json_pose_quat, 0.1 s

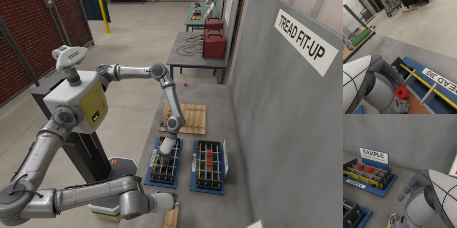R 628 -401 152, -5 50 -87, 99 11 0, 21, tips 14 25 134, 17 77 136, 7 47 80, -11 43 71. L 563 -143 58, 0 0 -100, 30 96 0, 27, tips 15 -27 135, 26 -70 136, 7 -71 136, -11 -44 72. Base. Camera 730 -753 959, -14 74 -66, 99 17 -3
{"right": {"position": [0.628, -0.401, 0.152], "rotation": [0.192, -0.646, -0.718, -0.173], "gripper": 0.021, "thumb": [0.014, 0.025, 0.134], "index": [0.017, 0.077, 0.136], "middle": [0.007, 0.047, 0.080], "ring": [-0.011, 0.043, 0.071]}, "left": {"position": [0.563, -0.143, 0.058], "rotation": [0.000, -0.150, -0.989, -0.002], "gripper": 0.027, "thumb": [0.015, -0.027, 0.135], "index": [0.026, -0.070, 0.136], "middle": [0.007, -0.071, 0.136], "ring": [-0.011, -0.044, 0.072]}, "base": [0.000, 0.000, 0.000]}

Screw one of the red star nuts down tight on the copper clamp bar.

{"right": {"middle": [0.006, 0.047, 0.079], "ring": [-0.011, 0.043, 0.070]}, "left": {"position": [0.564, -0.143, 0.058], "rotation": [0.001, -0.158, -0.987, 0.002], "gripper": 0.010, "thumb": [0.017, -0.048, 0.128], "index": [0.025, -0.061, 0.132], "middle": [0.006, -0.063, 0.132], "ring": [-0.011, -0.044, 0.069]}, "base": [0.000, 0.000, 0.001]}
